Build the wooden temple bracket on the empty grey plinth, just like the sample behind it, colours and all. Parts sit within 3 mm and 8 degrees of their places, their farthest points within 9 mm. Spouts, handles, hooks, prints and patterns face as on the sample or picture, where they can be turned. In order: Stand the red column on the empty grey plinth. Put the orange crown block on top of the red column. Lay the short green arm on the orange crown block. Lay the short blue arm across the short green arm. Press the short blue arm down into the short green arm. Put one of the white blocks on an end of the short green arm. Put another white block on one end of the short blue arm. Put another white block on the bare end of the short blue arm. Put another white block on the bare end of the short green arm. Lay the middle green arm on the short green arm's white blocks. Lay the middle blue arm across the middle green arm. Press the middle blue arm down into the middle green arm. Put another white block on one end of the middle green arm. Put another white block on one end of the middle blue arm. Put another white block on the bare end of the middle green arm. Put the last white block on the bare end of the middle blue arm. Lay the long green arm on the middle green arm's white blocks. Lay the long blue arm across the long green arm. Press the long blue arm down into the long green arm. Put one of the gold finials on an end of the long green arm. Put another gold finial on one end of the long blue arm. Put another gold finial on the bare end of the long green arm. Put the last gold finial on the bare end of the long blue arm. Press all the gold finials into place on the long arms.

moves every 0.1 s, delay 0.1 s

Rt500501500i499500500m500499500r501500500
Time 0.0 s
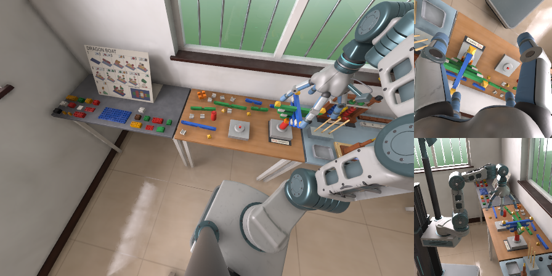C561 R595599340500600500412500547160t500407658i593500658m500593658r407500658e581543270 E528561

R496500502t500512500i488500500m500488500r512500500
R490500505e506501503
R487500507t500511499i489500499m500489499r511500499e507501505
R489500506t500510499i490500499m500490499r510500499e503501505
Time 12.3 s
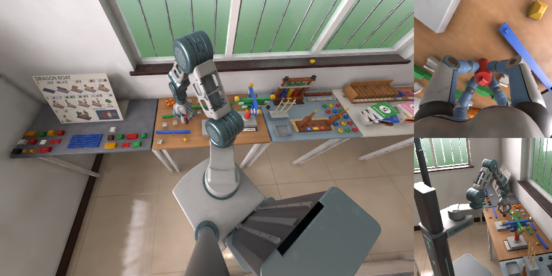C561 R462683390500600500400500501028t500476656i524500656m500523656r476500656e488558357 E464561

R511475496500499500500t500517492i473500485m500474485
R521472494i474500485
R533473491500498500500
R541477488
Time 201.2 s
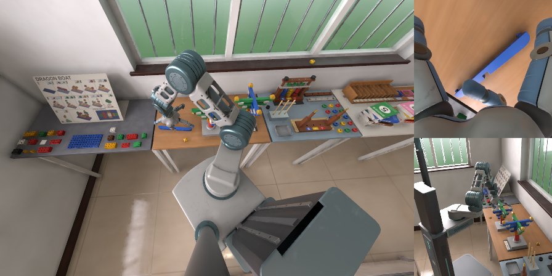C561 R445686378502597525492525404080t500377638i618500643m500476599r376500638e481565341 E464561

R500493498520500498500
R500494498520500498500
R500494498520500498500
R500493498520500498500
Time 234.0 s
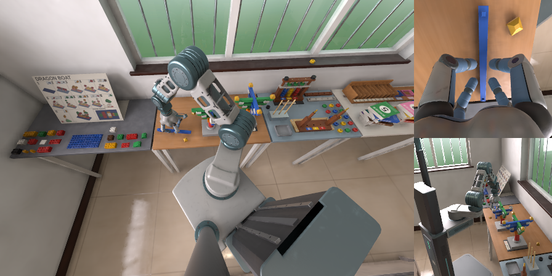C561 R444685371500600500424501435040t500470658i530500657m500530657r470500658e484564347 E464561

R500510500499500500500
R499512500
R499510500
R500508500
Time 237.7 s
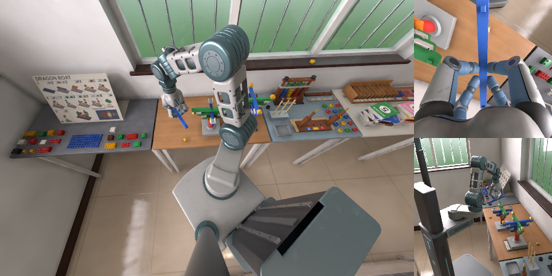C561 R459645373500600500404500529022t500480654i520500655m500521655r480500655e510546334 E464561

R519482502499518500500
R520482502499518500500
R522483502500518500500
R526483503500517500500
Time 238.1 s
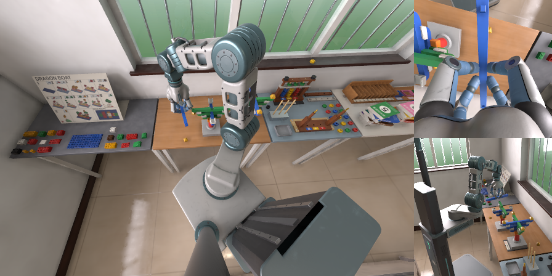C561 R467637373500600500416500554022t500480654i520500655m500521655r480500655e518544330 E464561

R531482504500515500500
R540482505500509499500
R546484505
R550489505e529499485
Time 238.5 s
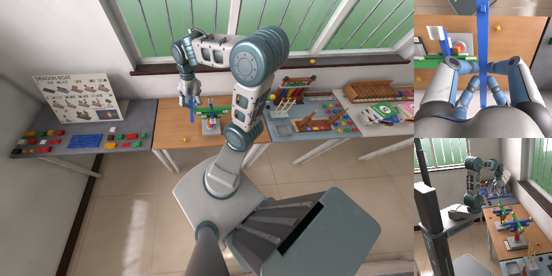C561 R483630375500600500424500565022t500480654i520500655m500521655r480500655e529543324 E464561

R550496505
R545504504t500514493i474501484m500473483r526501484
R534512504
R520515503
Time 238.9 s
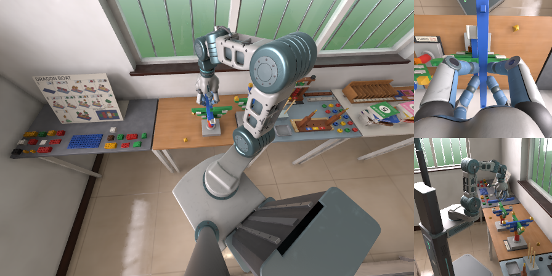C561 R502631377500600500424500565022t500480654i520500655m500521655r480500655e537543319 E464561

R511514501
R504511501
R501509501
hold
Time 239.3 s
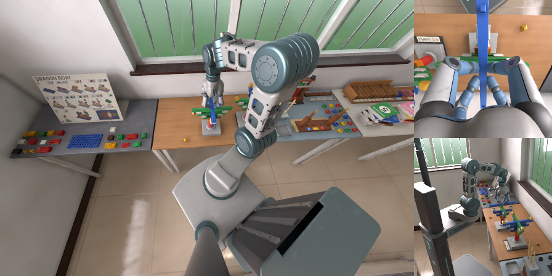C561 R505637378501600500424500565022t500480654i520500655m500521655r480500655e537543320 E464561

hold
Ri474501484r526501484
Ri474501484r526501484
R499501499i474501484r526501484
R500504498501501501500i474501484r526501484
R501507498502501501500i474501484r526501484
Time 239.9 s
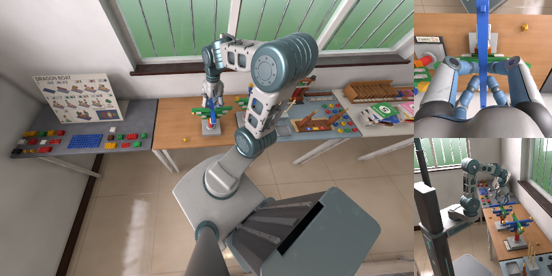C561 R504637378500600500424500565022t500480654i520500655m500521655r480500655e537543320 E464561

R501508498i474501484r526501484
R500507500i474501484r526501484
R500506500t500513494i474501484r526501484
R500505500i474501484r526501484
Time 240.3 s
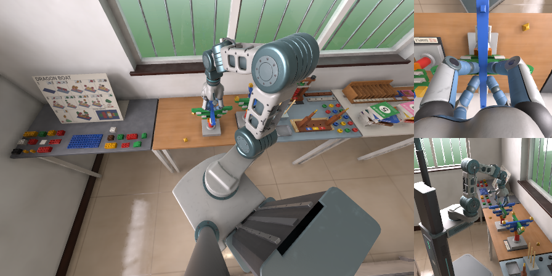C561 R505640377500600502425498566022t500480655i520500655m500521655r480500655e537543320 E464561

Ri474501484r526501484
R499503500500500500500i474501484m500473483r526501484
Ri474501484r526502484
Ri474502484r526502484
Rt500510495i480501489m500479488r520501489
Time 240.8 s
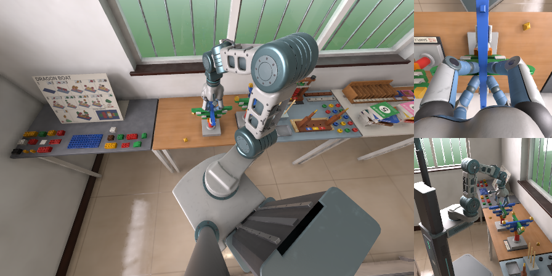C561 R505641377500600503425498566022t500480655i520500655m500521655r480500655e537543320 E464561

R500501499t500503499i493500497m500493497r507500497
R500499499t500499500i501500500m500501500r499500500
R500498500t500497500i503500500m500503500r497500500
R500497501t500495500i505500500m500505500r495500500
R499493501499500500500t500492501i508500501m500508501r491500501
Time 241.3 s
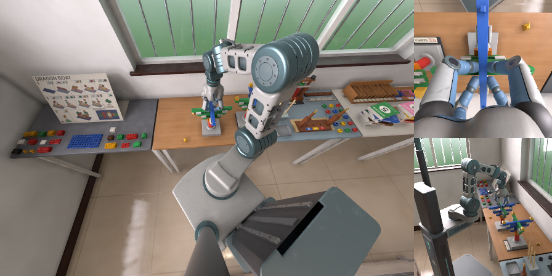C561 R505640377500600502425498566028t500477655i523500655m500524655r477500655e537543319 E464561

R500489501t500491502i509500502m500509502r490500502
R500489501499500500500t500494502i506500502m500506502r493500502
R500490501498504499500r497500501
R499494501499522500500
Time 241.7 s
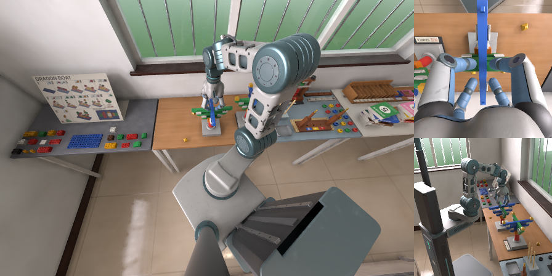C561 R505636378500600501425499566045t500468657i532500657m500532657r468500657e537543319 E464561

R500498501500541500500
R500500500500551500500
R500500500500549500500
R500500500500531500500
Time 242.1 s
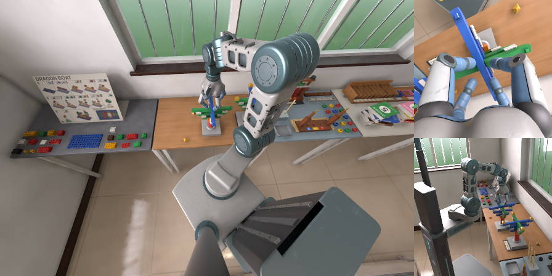C561 R505635378500600500465500594046t500467657i532500657m500532657r468500657e537543319 E464561

R500500500500512500500
hold
hold
R500500500500521500500i499500500m500499500
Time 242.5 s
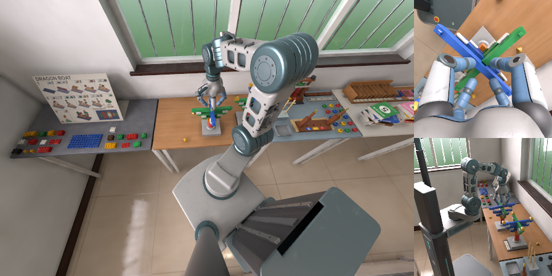C561 R505635378501600500493500600046t500467657i532500657m500532657r468500657e537543319 E464561

R500500500500544501500t500503499i494500498m500494498r505500498
R500500500500553501500t500500501i499500500m500499500r500500501
R500500499500550500500t500503499i496500499m500496499r504500499e501501500
R501503498500532500500t500499501i502500501m500502501r498500501
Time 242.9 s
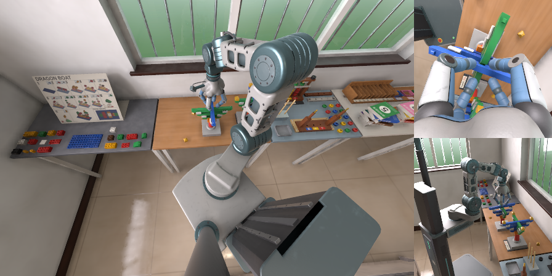C561 R504635378500600500549500587042t500468657i529500657m500529657r470500657e536543319 E464561

R502506496500512500500t500501500r499500500
R501508497500502501500
R500508499
R501508500500500500500
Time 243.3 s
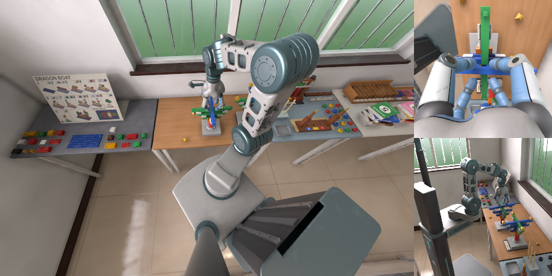C561 R505638377500600500565500576042t500469658i530500657m500531657r469500657e537543319 E464561

R500506500
R500504500
hold
hold
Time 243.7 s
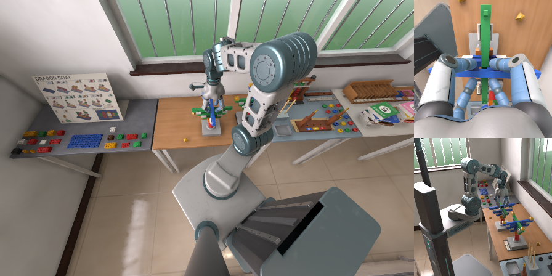C561 R505640377500600500565500576042t500469658i531500657m500531657r469500657e536543320 E464561

hold
Rt500506500i494500500m500494500r505500500
Rt500511500i489500500m500489500r511500500
Rt500508500i492500500m500492500r509500500
Rt500506497i490500496m500490496r509500496
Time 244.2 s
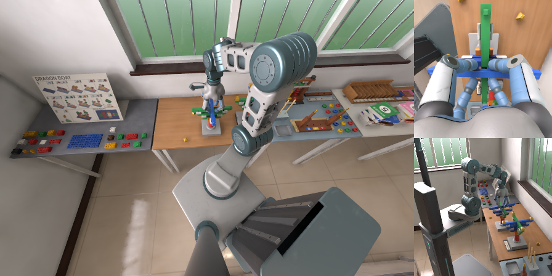C561 R505640377500600500565500576029t500477658i524500658m500524658r475500657e536543320 E464561

Rt500512494i482500491m500481491r518500491
Rt500514493i478500488m500478488r521500489
Rt500516492i476500486m500475486r523500487
R499499501499500500500t500516492i475500486m500474485r524500487
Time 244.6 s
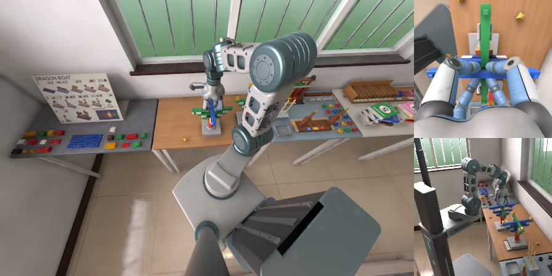C561 R505640377500600500565500576022t500480656i521500656m500521657r479500656e536543320 E464561

R499499502498500500500
R499500502498500500500i475500486
R500500502497500500500
R500500502
